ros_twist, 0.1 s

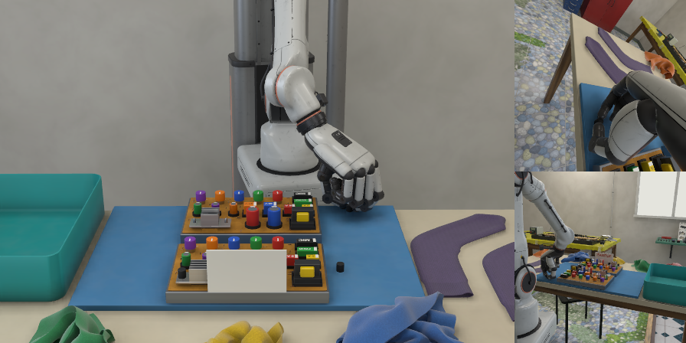R 463 35 13, 0 0 -100, 69 73 0, 1, tips 24 49 155, 26 81 157, 9 62 105, -14 57 94, -30 56 84. Base. Camera 1850 -422 684, -91 17 -37, 19 98 -1

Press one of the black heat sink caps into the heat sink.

twist: {linear: {x: 0.002, y: 0.001, z: 0.008}, angular: {x: 0.00, y: 0.00, z: 0.00}}
gripper: {position: 0.000}
thumb: {thumb_x: 0.000, thumb_y: 0.000, thumb_z: 0.000}
index: {index_x: 0.000, index_y: -0.013, index_z: -0.008}
middle: {middle_x: 0.000, middle_y: 0.000, middle_z: 0.000}
ring: {ring_x: 0.000, ring_y: 0.000, ring_z: 0.000}
little: {little_x: 0.000, little_y: 0.000, little_z: 0.000}
cmd_vel: {linear: {x: 0.000, y: 0.000}, angular: {z: 0.00}}
